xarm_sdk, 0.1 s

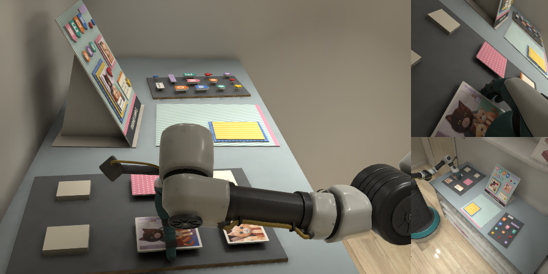R 614 -230 23, -1 -2 -100, 7 -100 2, 96, tips 15 -13 122, 21 108 122, 4 110 124, -13 110 120, -28 108 100. Base. Camera 631 498 506, -9 -92 -39, -100 9 4
arm.set_servo_cartesian([614.2, -229.8, 22.6, 179.1, 0.4, 4.2])
arm.set_gripper_position(850)
arm.move_thumb(15.3, -13.3, 121.8)
arm.move_index(20.7, 108.0, 122.3)
arm.move_middle(4.2, 109.7, 123.5)
arm.move_ring(-12.7, 110.0, 119.5)
arm.move_little(-27.8, 107.9, 99.8)
base.move(0.0, 0.0, 0.0)

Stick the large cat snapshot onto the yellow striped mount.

arm.set_servo_cartesian([614.1, -229.7, 22.7, 179.1, 0.4, 4.2])
arm.move_thumb(15.0, -11.3, 122.8)
arm.move_index(20.7, 105.7, 123.8)
arm.move_middle(4.2, 104.8, 125.5)
arm.move_ring(-12.7, 105.7, 121.4)
arm.move_little(-27.8, 102.6, 103.2)
base.move(0.1, 0.0, 0.0)
